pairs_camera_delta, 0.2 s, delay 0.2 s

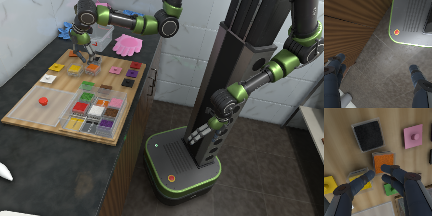R -355 -226 999, 3 74 68, 95 18 -24, 12, tips 0 -15 146, 12 14 146, -12 14 146. L 186 142 951, -45 72 52, 80 8 59, 126, tips 0 75 145, 12 -74 147, -12 -74 147. Base. Camera 1537, 12 -70 -71

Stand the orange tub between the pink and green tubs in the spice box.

R: position x=-3 y=-5 z=+7 rotation rx=+0.4 ry=+0.5 rz=+0.3 grip=+1 thumb thumb_x=+0 thumb_y=+0 thumb_z=+0 index index_x=+0 index_y=+1 index_z=+0 middle middle_x=+0 middle_y=+0 middle_z=+0 | L: position x=+0 y=+0 z=+0 | base forward=+0 left=+0 turn_left=+0.0
